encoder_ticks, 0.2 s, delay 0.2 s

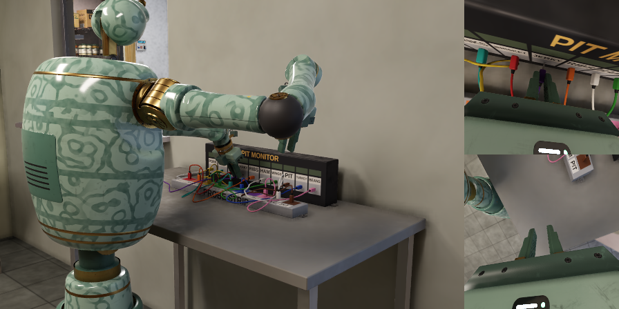R joints 54 85 -31 120 145 -114 -5, 371 -364 1083, 6 29 -96, 98 -20 0, 23. L joints 75 14 -75 56 67 -74 66, 696 129 884, 50 -1 -87, -1 -100 0, 11. Torso joints 330. Base. Camera -723 -1220 1311, 71 68 -18, 70 -72 0
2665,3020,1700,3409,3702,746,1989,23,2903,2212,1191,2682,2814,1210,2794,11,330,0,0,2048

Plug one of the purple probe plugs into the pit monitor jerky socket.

2665,3018,1700,3407,3702,744,1990,23,2913,2177,1198,2604,2819,1239,2742,0,330,0,0,2048
